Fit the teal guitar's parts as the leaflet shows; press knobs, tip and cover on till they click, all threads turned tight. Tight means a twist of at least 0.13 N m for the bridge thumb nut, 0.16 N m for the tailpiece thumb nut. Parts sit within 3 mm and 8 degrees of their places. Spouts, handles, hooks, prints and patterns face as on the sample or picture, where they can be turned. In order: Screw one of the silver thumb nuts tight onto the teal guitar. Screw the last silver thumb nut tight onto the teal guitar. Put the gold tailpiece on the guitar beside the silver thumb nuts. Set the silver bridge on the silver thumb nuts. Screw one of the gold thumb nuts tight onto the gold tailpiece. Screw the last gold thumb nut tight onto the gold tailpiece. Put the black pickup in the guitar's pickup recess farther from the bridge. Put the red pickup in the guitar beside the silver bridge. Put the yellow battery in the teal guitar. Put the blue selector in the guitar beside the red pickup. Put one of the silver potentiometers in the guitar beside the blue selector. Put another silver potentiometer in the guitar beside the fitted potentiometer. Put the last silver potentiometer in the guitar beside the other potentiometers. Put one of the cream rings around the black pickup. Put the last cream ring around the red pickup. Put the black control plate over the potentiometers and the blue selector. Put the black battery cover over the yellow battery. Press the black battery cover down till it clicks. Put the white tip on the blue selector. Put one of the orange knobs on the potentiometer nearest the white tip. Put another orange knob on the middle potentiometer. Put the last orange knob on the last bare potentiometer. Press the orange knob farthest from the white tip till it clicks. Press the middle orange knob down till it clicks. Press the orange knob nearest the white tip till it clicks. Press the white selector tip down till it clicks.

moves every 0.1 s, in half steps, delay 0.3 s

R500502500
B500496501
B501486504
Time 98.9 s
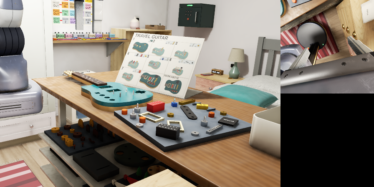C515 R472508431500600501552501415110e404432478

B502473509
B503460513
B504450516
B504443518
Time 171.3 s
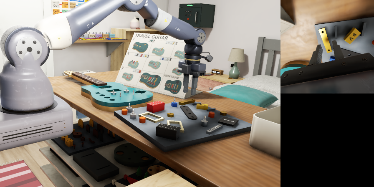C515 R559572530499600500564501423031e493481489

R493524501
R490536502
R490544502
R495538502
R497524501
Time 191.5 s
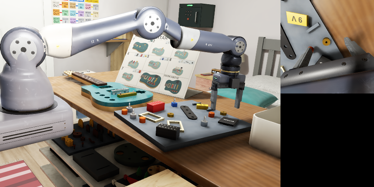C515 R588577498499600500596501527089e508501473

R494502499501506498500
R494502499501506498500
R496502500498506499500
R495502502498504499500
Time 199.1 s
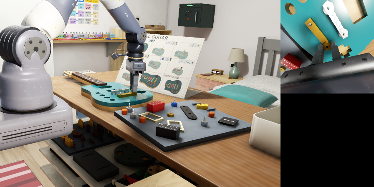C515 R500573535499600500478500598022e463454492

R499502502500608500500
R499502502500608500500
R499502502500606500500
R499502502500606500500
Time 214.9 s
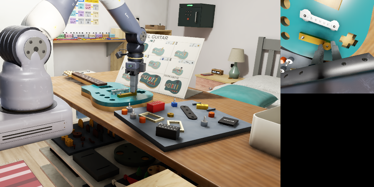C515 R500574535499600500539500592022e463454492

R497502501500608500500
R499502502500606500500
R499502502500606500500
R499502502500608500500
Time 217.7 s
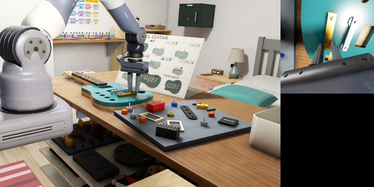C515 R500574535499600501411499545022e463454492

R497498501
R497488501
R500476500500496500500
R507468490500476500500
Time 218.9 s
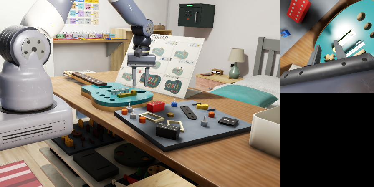C515 R507566525499600500402499481037e463449485

R524502463500424500500
R524502463500424500500
R525500464498426499500
R525500464498424499500
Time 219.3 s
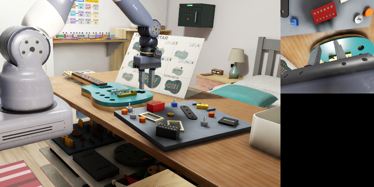C515 R514566517499600500429500430037e466449481

R524502465500424500500
R525502464500424500500
R525502464500424500500
R525500464500424500500
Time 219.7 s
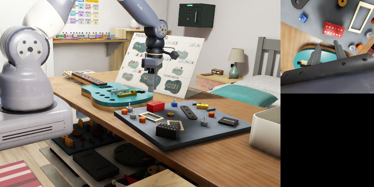C515 R519566509499600500478500402037e469449477

R525500464499424497500
R525502464499424497500
R524502463500424500500
R525504464499422502500
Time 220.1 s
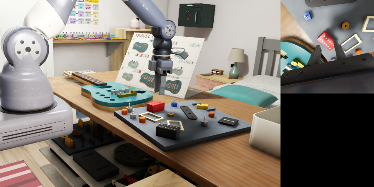C515 R526566501499600500535501406037e472449473

R525508464498424499500
R522520466498430499500
R519528472500438500500
R511532483500462500500
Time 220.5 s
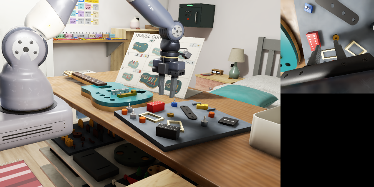C515 R532566492499600500581501441037e475450469

R504528493499484497500
R498518499
hold
R497502501500500500500
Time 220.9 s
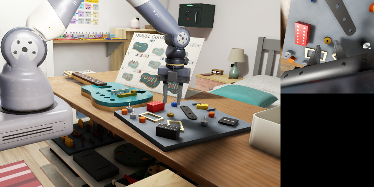C515 R536572487499600500597501475037e479453467

hold
hold
hold
hold
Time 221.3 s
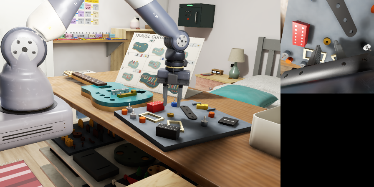C515 R536573487500600500597500476037e480454467

R496500503
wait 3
R497508501500508500500
R497518501500520500500
R496528498500530500500
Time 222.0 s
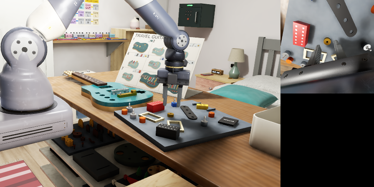C515 R536573487500600500597500476037e480454467

R496534498500536500500
R496534498500524500500
R497526501500508500500
R497516501
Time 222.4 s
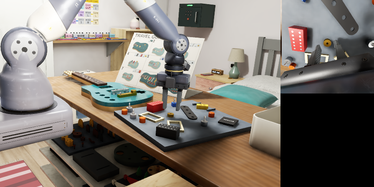C515 R536577487500600500592500460037e482455468

hold
hold
R497500501500500500475
hold
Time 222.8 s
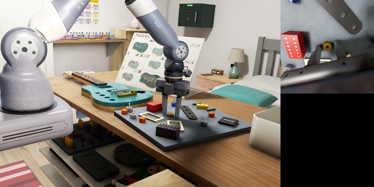C515 R536582487499600500588501453037e485458469

hold
R497502501
hold
hold
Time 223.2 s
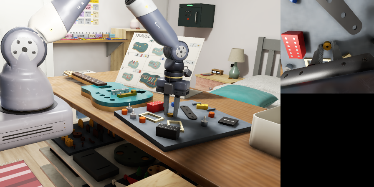C515 R535582487499600500588501453023e485458469

R497500501
R497490501
R496474503500498500500
R490448506500488500500
R482432513500474500500
R467440526500452500500
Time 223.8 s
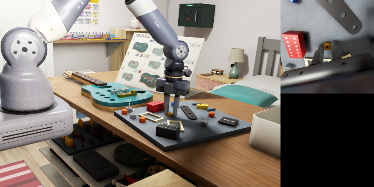C515 R535581487499600500588501453022e484458468

R455462535500434500500
R451482538500426500500
R451494538500424500500
R451500538500424500500
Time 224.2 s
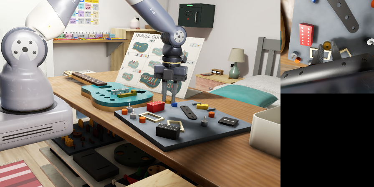C515 R532568490499600500596501472022e476450467

R451502538500424500500
R451502538500426500500
R451500538500426500500
R451500538500426500500
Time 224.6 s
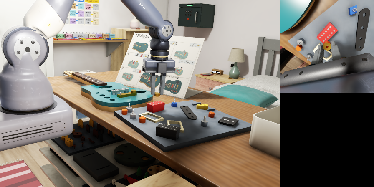C515 R521566498499600500596501529022e469447471

R452502536502426501500
R454502537502426501500
R451502538500424500500
R450502540500426500500
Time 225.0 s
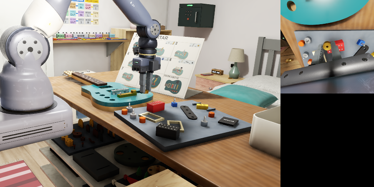C515 R511566506500600500564500577022e464445474

R450502540500426500500
R451502538500426500500
R452504536500426500500
R456510534502432501500
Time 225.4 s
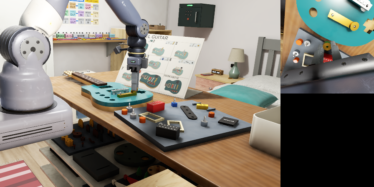C515 R500566514499600500512500599022e459444478

R459514531502440501500
R473518522500460500500
R485522512500478500500
R495514506500492500500
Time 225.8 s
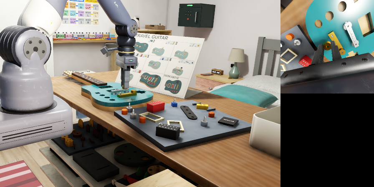C515 R490567522499600500458500591022e455444482

R497506501500498500500
hold
hold
hold
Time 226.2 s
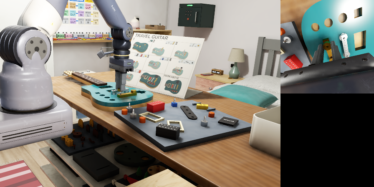C515 R487570525499600500440499580022e455446485

hold
R500504500
R500506500
R500508500
R497510501
R497514501
